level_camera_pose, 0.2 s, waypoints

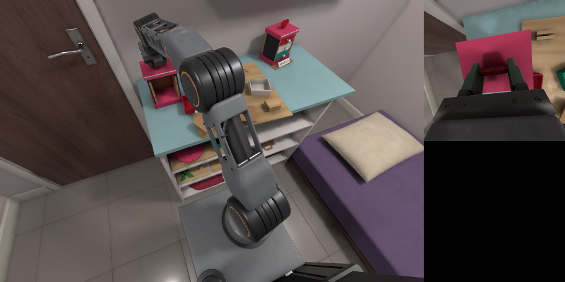R -219 411 655, -20 84 50, 93 -1 38, 46. Base. Camera 1413, 0 83 55, 100 0 0
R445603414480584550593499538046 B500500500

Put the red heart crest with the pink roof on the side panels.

R445605414480584550593499538036
